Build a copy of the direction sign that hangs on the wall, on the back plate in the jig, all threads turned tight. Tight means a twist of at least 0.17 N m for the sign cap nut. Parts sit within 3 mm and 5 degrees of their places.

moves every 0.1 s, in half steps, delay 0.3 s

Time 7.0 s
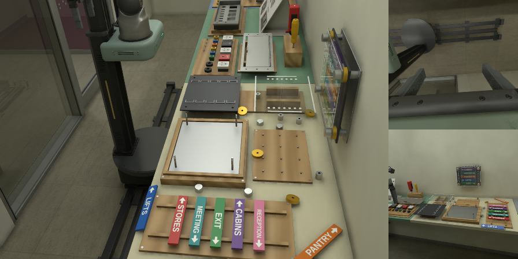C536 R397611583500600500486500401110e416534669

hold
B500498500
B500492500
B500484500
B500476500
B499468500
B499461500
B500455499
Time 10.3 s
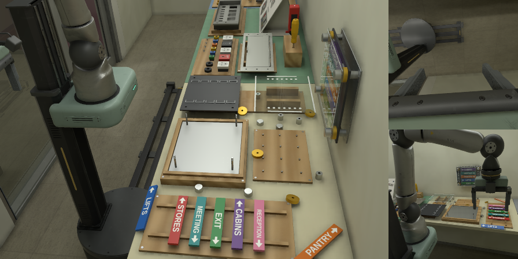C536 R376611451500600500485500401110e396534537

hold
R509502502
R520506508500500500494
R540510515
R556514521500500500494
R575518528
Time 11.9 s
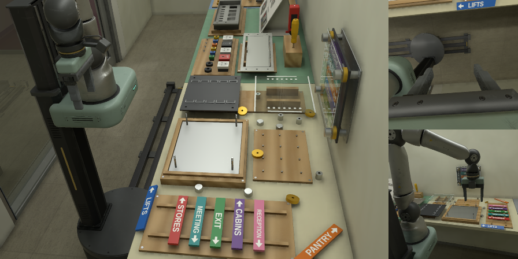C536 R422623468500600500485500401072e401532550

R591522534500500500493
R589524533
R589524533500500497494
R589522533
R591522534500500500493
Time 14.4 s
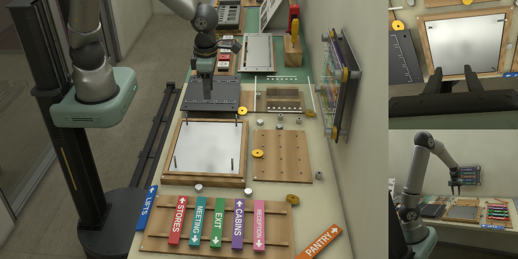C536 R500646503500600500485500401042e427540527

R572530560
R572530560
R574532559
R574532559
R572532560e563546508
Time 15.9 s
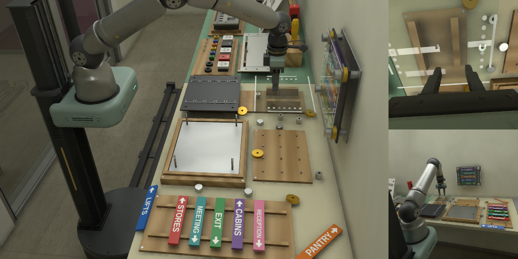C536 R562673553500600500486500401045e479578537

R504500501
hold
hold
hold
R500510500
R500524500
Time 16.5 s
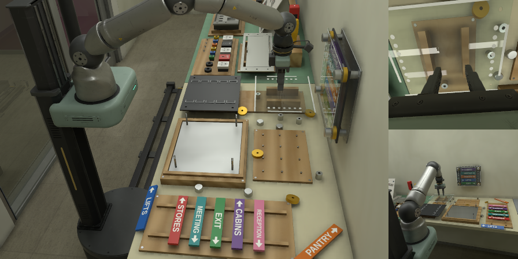C536 R566674557500600500486500401045e483584541

R501534499499502501500
R501538499
R501532499
R503520500
R504510504
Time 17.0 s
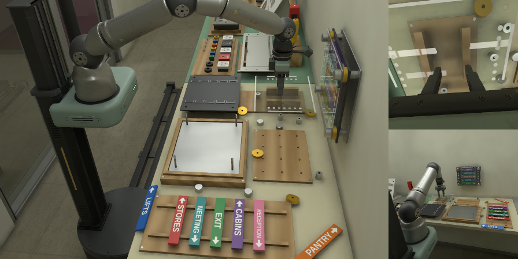C536 R567680557500600500485500401045e485586541

R509502511
R515502516
R518502519
R519502520
R519502520
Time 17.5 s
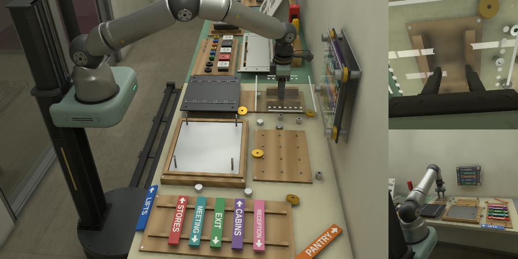C536 R568684558500600500485500401045e486589542

R516502515
R512502511
R507502507
hold
hold
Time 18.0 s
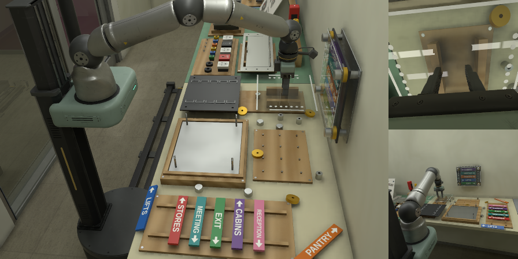C536 R573684563499600500485500401045e489595546

hold
R500506500
R500508500
hold
R501508501
R506508505
R510508512
R513508515
R515508516
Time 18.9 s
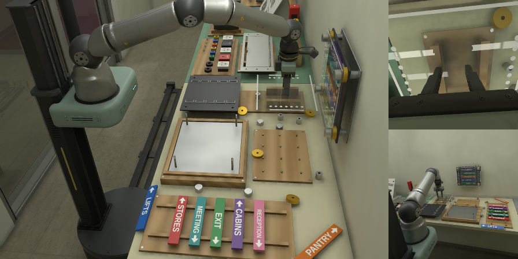C536 R574684563500600500485500401045e490596547

R515508516
R512508514
R508508510
hold
R500508503
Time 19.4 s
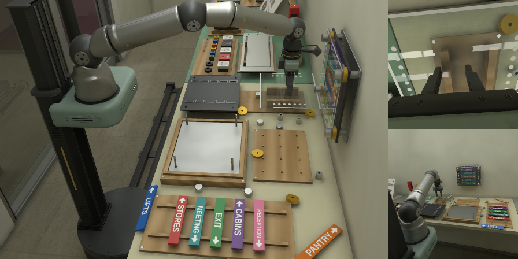C536 R578684567500600500485500401045e492602551

hold
R500506503
R500498503
R500488503
R496478502
R489474501500500497497
R465484500498500493500
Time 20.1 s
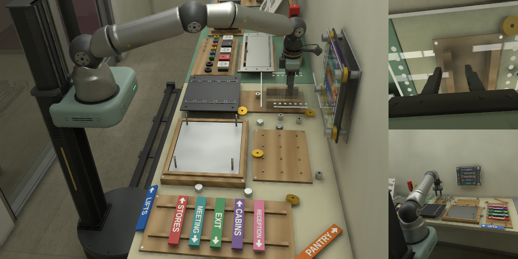C536 R578684568500600500485500401045e492603552

R438492500498500490495e457400467
R417498502498500487500
R405506503499500486497
R397510503499500486500
R397512503498500487500
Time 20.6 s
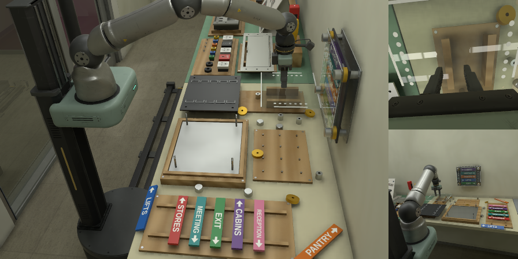C536 R570679568504600499485500401040e486587548

R408512503497500489500
R424510504498500490497
R446506502498500493500
R466504502
R486502501500500500500
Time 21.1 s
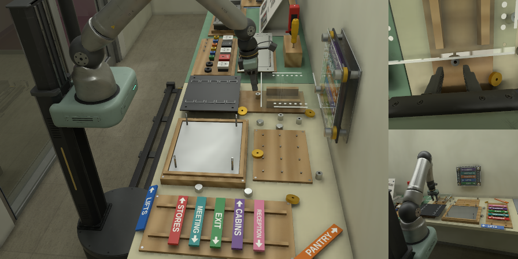C536 R544681569519598497485500401037e470563548

hold
hold
hold
hold
R507506498
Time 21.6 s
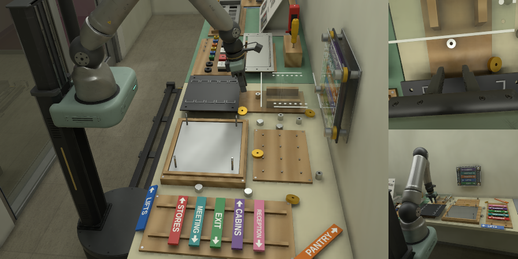C536 R536682569522597497485500401034e465558551

R518512498
R531522496
R538526494499498499500
R538524494
R532520494501500499500
R525516496
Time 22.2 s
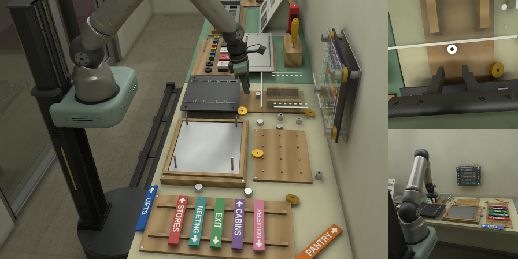C536 R539685569522598497485500401034e469561551

R518512498
R511506499
R504502498e504504493
Re501502493
R500500500500500500492
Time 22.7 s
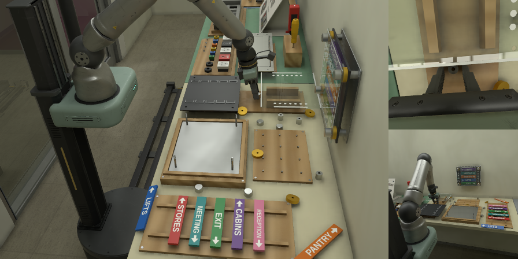C536 R548690568522597497485500401034e474568550

hold
hold
hold
R500500500500500500474
hold
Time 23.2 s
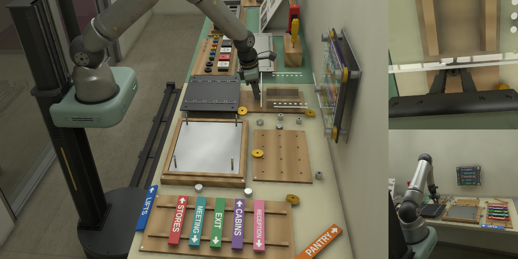C536 R548691568523597497485500401026e475569549

hold
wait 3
R494490500
R487480502
R469470504
R449462502
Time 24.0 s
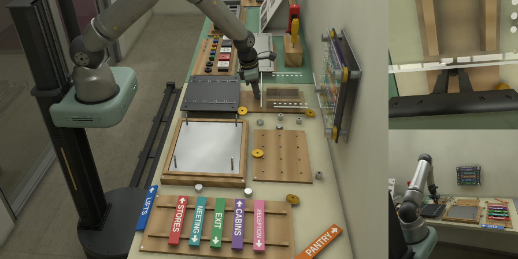C536 R548690568522597497485500401018e475569549

R434452489500496500500
R431446472499494501500
R430450455499492501500
R430458447501490501500
R428470440501490501500
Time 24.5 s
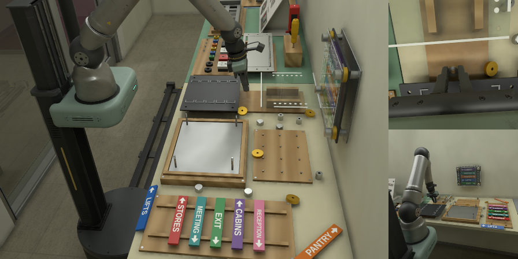C536 R535680566523597497487500401018e465558549

R425482437499490501500
R423492436499490501500
R423498436501490501500
R423500436501488501500
R423500436500488500500
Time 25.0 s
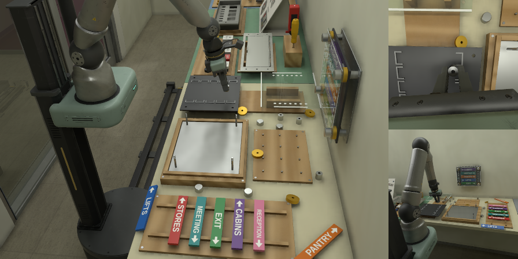C536 R515671551523597499496499400018e446545540

R423500436500490500500
R425500437499492501500
R434500445499492501500
R444500454500492500500
R460500466
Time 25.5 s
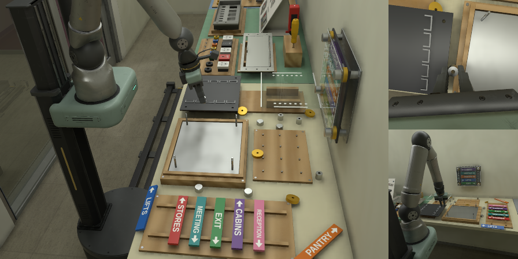C536 R494671533523597502507500400018e430540532

R478500480500498500500
R491500492
hold
hold
hold
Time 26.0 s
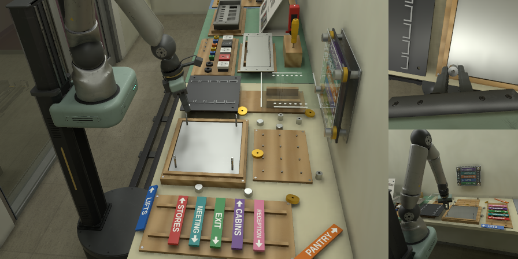C536 R482671523523597502512500401018e419538527

R499502499
R494504500
R492506500
R490506499
R496508499
R499510499
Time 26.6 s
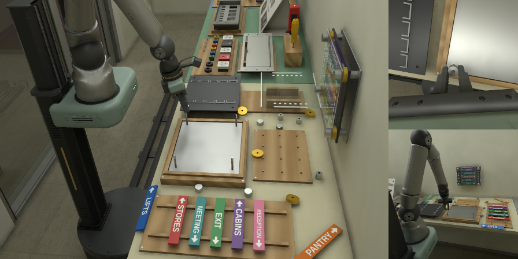C536 R481671523523597502512500401018e419538527

R500512500
R500512500
R500508500
R500500500
hold
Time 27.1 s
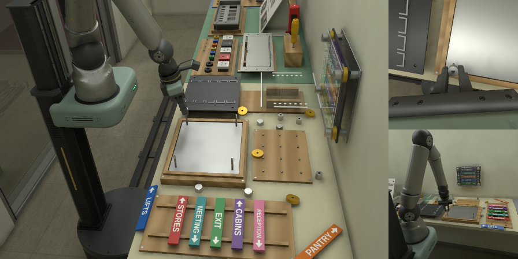C536 R480674523523597502512500401018e420539526

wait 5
R499500501
R499502501
R499504501
R500504500
R500504500
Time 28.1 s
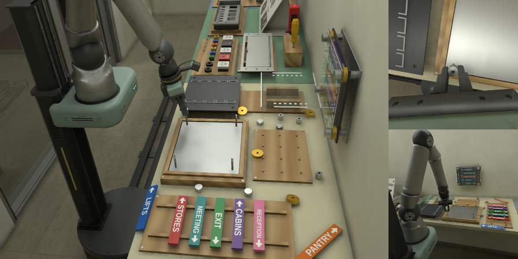C536 R480674523523597502511500401017e421539526

R500504500
R500504500
R499504501
R499504501
R500504500
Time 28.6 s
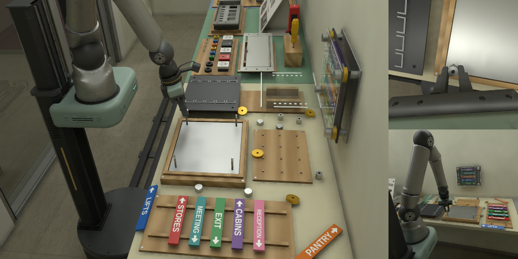C536 R480675523523597502512500401017e422539525

R500504500
R499504501
hold
R500504500
hold
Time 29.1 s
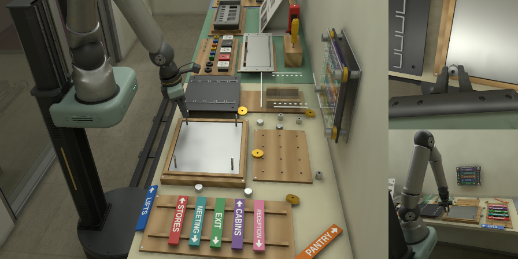C536 R480676523523597502511500401017e423540525

hold
hold
R499502501
hold
R499502501
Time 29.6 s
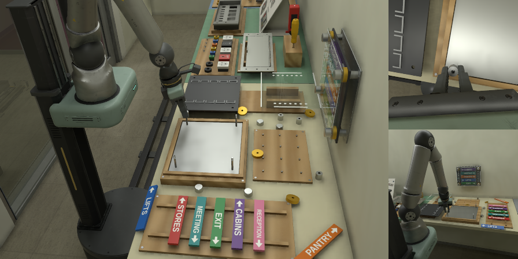C536 R480677523523597502511500401017e424540525

R500504500
R500504500
R500504500
hold
R500504500
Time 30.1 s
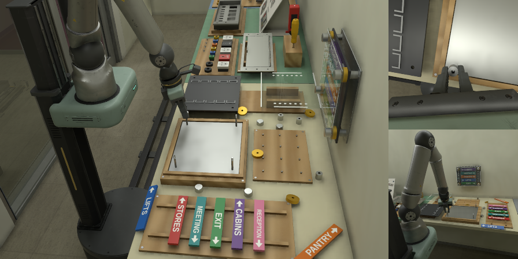C536 R480678523523597502512500401017e424540525

hold
R500504500
hold
R500504500
R500504500
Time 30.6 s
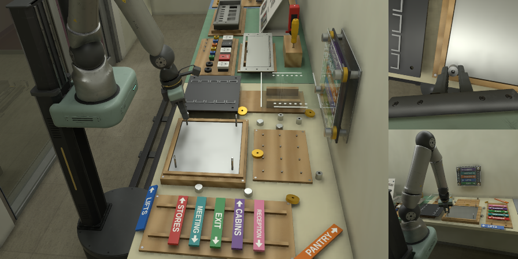C536 R480678523523597502511500401017e426541525

R500504500
R500504500
R500504500
R500504500
hold
